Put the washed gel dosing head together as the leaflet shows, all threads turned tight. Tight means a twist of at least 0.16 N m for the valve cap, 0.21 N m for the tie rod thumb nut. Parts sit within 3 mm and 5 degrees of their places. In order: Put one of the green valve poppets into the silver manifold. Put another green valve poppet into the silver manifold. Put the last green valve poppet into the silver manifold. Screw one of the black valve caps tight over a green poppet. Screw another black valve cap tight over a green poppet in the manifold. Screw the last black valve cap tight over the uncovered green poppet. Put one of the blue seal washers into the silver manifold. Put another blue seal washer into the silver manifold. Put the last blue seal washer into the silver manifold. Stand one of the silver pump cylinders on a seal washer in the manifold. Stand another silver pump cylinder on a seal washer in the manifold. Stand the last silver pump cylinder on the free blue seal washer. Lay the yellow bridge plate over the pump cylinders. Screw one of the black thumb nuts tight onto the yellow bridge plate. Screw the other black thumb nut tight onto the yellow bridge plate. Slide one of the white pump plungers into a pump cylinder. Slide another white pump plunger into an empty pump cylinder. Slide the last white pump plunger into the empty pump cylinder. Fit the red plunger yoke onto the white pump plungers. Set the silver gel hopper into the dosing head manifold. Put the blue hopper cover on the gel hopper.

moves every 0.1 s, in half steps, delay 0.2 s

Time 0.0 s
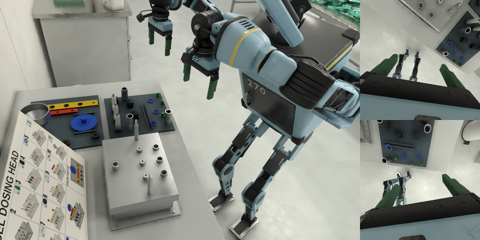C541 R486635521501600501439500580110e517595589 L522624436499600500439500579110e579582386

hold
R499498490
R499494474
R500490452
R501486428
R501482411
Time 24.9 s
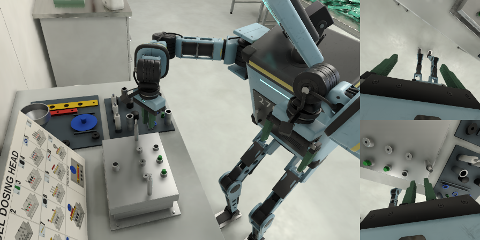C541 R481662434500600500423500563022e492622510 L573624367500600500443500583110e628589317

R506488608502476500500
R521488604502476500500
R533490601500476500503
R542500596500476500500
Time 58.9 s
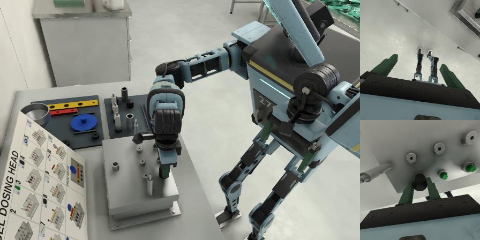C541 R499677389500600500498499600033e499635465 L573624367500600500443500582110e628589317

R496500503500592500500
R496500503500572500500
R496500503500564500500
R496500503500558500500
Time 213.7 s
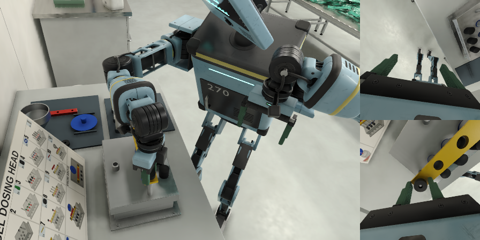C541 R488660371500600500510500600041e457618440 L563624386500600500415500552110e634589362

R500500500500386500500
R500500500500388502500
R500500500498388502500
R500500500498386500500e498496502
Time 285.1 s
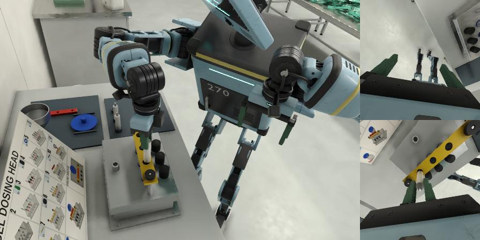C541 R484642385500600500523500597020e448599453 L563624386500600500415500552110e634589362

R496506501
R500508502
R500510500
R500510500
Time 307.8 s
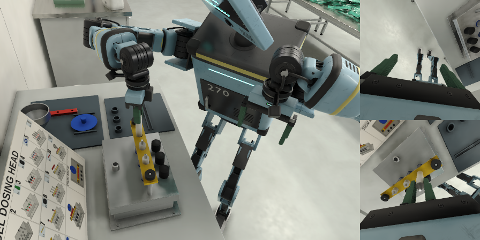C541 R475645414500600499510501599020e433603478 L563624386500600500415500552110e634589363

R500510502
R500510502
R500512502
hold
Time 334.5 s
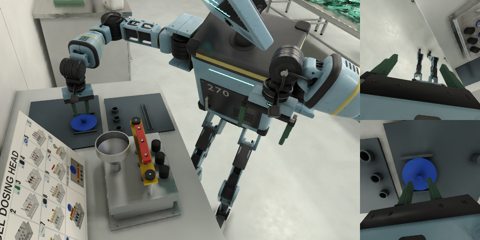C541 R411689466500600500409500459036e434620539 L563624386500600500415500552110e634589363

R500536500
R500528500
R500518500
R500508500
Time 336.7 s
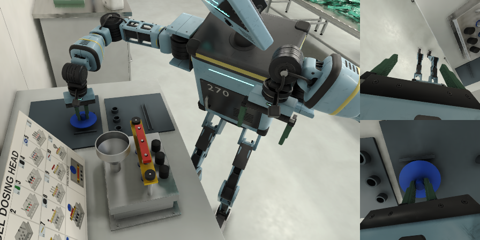C541 R412689466499600500409500459023e434620539 L563624386500600500415500552110e634589363

R520398470
R528404457
R535412446e482482451 Le502500500
R542422437
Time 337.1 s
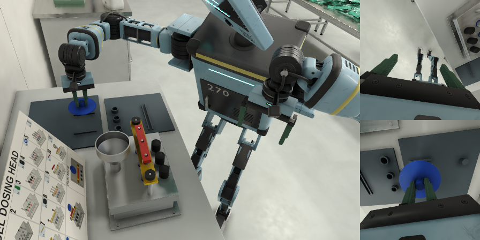C541 R417665458500600500409500459023e433619535 L563624386500600500415500552110e634589363

R546428427
R551446420
R553454414
R558464413
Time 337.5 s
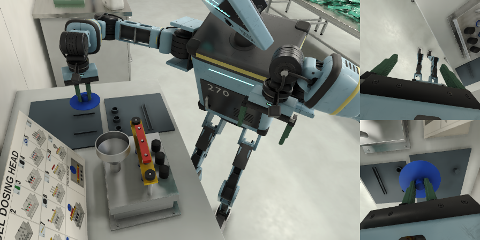C541 R427651442500600501409500459023e428614520 L563624386500600500415500552110e634589363

R558470411e497476411
R558474409498500498500
R558476409
R558480409
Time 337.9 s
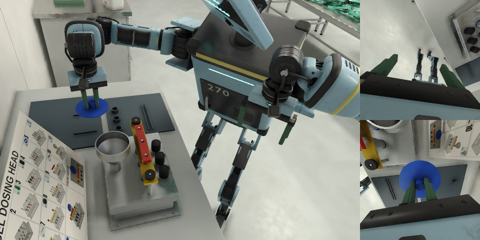C541 R437645425500600500409500459023e428610499 L563624386500600500415500552110e634588363

R558478409
R558482409e528476405
R558488413
R550500426
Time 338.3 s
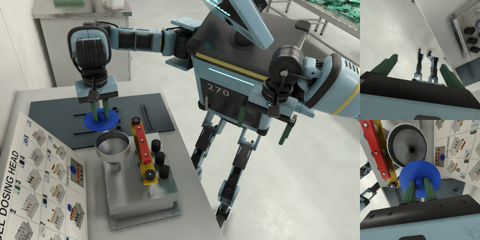C541 R451641403500600500409500459023e432606478 L563624386500600500415500552110e634589363

R535510444
R518522470
R505522491
R498516500
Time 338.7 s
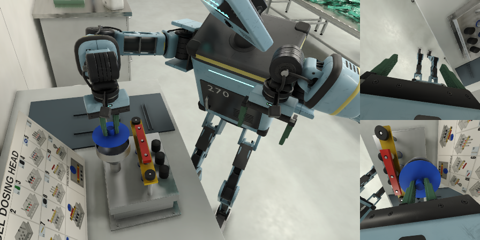C541 R458643393500600500409500459023e438606466 L563624386500600500415500552110e634589363

R498510502
hold
hold
hold
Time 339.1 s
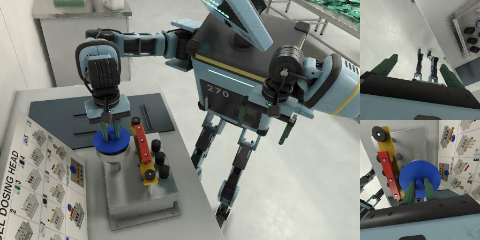C541 R458645393500600500409500459023e437607466 L563624386500600500415500552110e634589363

hold
R502502502
R502504502
R502508502
R500508500
R500508500
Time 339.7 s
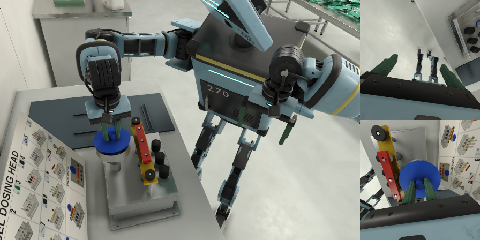C541 R458646393500600500409500459023e437608466 L563624386500600500415500552110e634589363

R500508500
R500508500
R500508500
R500508500
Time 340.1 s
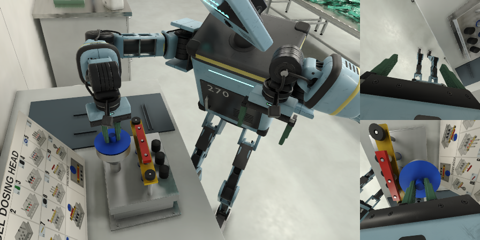C541 R458648393500600500409500459023e437609466 L563624386500600500415500552110e634589363

R500506500
R500504500
hold
hold
R502504500500500498511
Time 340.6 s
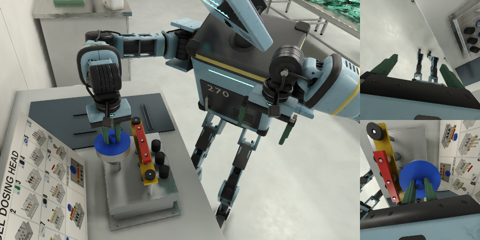C541 R458649393499600500409499459023e437609466 L563624386500600500415500552110e634589363

hold
hold
hold
R500490500
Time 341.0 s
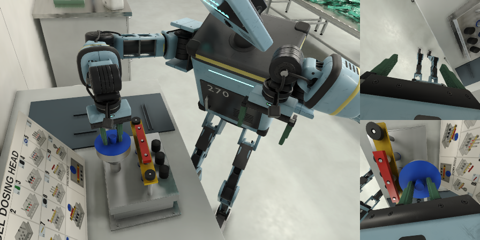C541 R458649393500600500409500459034e437609466 L563624386500600500415500552110e634589363

R500472500
R493450505
R482430518e498460514
R467428536e493448537
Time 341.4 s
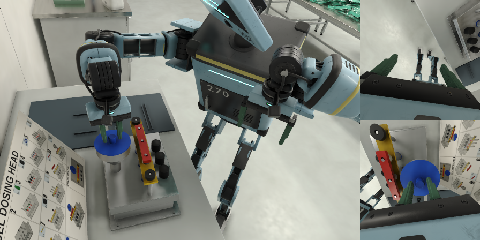C541 R458644394500600500409500459034e437607466 L563624386500600500415500552110e634589363

R449436554500498500500e485454557
R437454565e481466568
R433464570e481478572
R433476570e481494570
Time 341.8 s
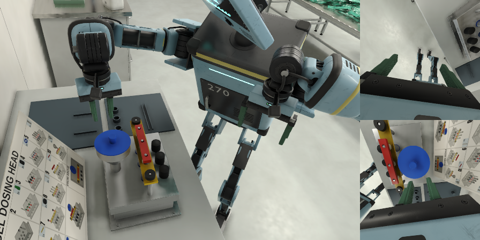C541 R448630404500600500409500459034e435597477 L563624386500600500415500552110e634589363

R435486568e483500568
R447500554e487506553
R467516534e490516533
R484520514
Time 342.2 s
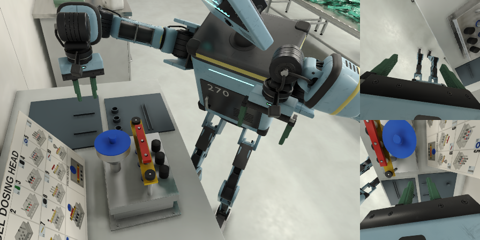C541 R434627418500600500409500459034e431597491 L563624386500600500415500552110e634589363

hold
R500502500
hold
hold
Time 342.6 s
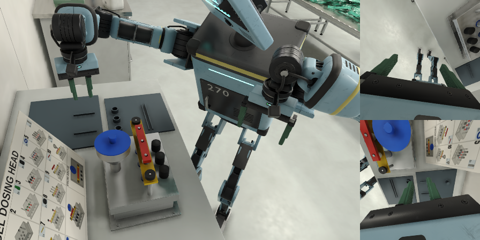C541 R432630420500600500409500459034e430599493 L563624386500600500415500552110e634589363

hold
hold
hold
hold
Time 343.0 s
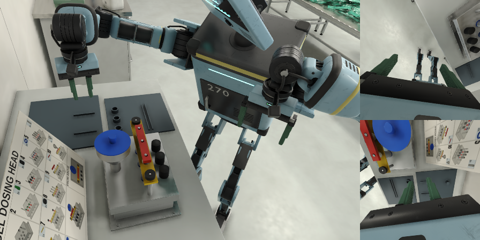C541 R432630420500600500409500459034e430599493 L563624386500600500415500552110e634589363

hold
hold
hold
hold
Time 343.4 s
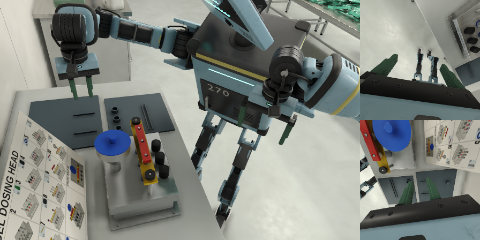C541 R432630420500600500409500459034e430599493 L563624386500600500415500552110e634589363

done
